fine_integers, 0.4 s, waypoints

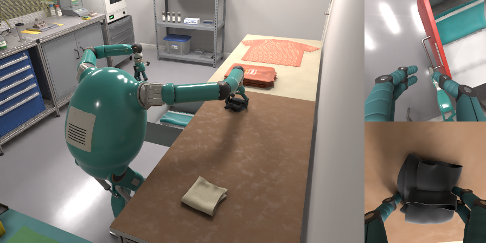R 640 -416 837, 17 3 -99, -11 99 1, 94, tips 0 -57 145, 12 59 145, -12 49 146. L 468 201 904, -2 -8 -100, -24 -97 9, 30, tips 0 24 146, 12 -23 147, -12 -23 147. Base. Camera -887 -1055 1738, 70 48 -53, 56 -83 -3
64017,-41560,83661,-1598,29662,245,9429,0,-5713,14537,1151,5916,14517,-1152,4935,14631,46790,20139,90354,30324,-3757,-181,3042,0,2417,14554,1152,-2331,14667,-1152,-2338,14656,0,0,0

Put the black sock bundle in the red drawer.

64017,-41705,83367,-1603,29676,91,7084,0,-5228,14536,1152,4914,14616,-1151,4169,14630,46821,20116,90346,30327,-3757,-188,3056,0,2458,14544,1151,-2352,14659,-1151,-2308,14648,-8,-9,-3
